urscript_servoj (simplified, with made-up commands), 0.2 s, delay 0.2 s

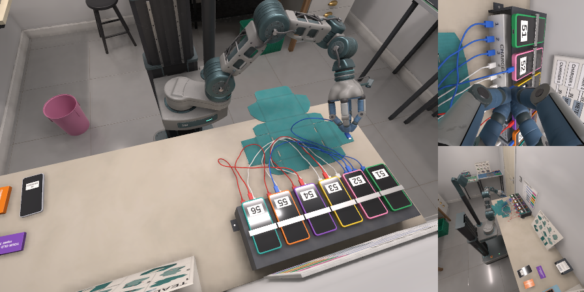R joints -62 -18 29 84 66 34 72, 472 512 1015, 76 -4 -65, 42 -72 55, 0, tips 0 -8 158, 9 0 159, 0 8 158, -10 0 158. Torso joints 520. Base. Camera 779 -64 1668, -47 17 -86, 29 96 2
servoj([-1.0786, -0.3214, 0.5006, 1.4657, 1.1597, 0.5964, 1.2536])
rq_move(255)
set_thumb([0.000, -0.008, 0.158])
set_index([0.009, 0.000, 0.159])
set_middle([0.000, 0.008, 0.158])
set_ring([-0.010, 0.000, 0.158])
set_torso([0.520])
set_base([0.000, 0.000, 0.0000])

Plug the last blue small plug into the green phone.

servoj([-1.1046, -0.2355, 0.7907, 1.1162, 1.1026, 0.5849, 1.1845])
set_thumb([0.000, 0.022, 0.136])
set_index([-0.033, 0.000, 0.122])
set_middle([0.000, -0.034, 0.122])
set_ring([0.032, 0.000, 0.122])
set_base([0.000, 0.000, 0.0002])
